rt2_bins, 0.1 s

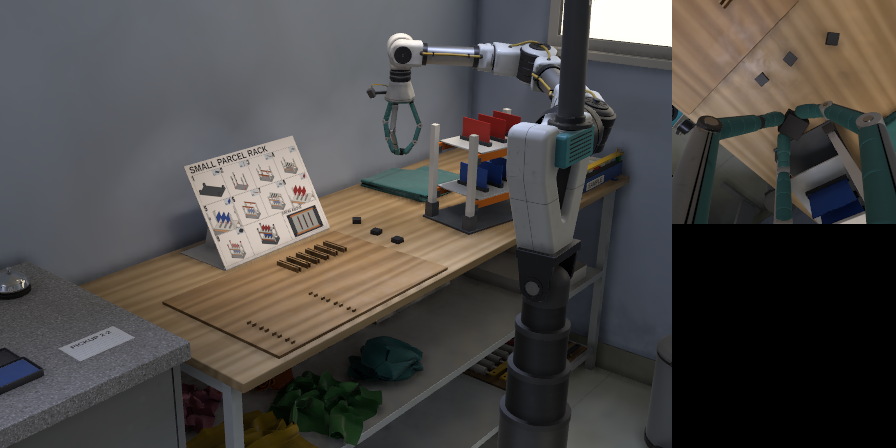R 639 -336 260, 0 0 -100, 27 -96 0, 18, tips 0 -6 199, 18 10 199, -17 10 199. Base. Camera -733 1627 945, 59 -72 -36, -78 -63 0

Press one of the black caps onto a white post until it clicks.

0 128 128 131 128 128 128 250 128 128 128 128 128 128 128 128 128 128 128 128
